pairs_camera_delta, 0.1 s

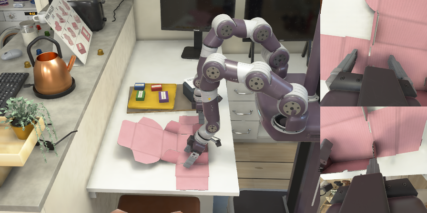R 206 74 1804, 8 88 47, 9 -48 87, 0. L 125 234 1672, -44 72 54, 9 -57 82, 92. Base. Camera 1164, -5 -83 -56

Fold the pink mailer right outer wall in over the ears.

R: position x=+0 y=+2 z=-1 rotation rx=-0.1 ry=-0.1 rz=+0.2 | L: position x=+0 y=+11 z=+8 rotation rx=-0.1 ry=-0.2 rz=+0.2 | base forward=+0 left=+0 turn_left=+0.0
